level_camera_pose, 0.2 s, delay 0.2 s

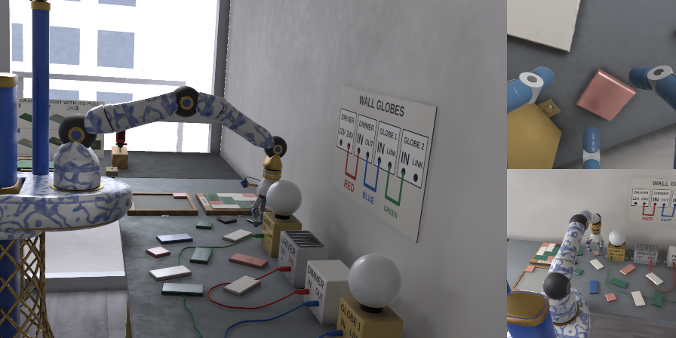R 89 588 1866, -4 100 -2, 72 4 69, 75, tips 0 -45 147, 40 22 147, -39 22 146. Base. Camera 638, 2 22 98, 100 -8 0
R522647716496600498572504569075t500500500i500500500m500500500 B500500500

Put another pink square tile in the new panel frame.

R524649715497600499573503568074t500501500
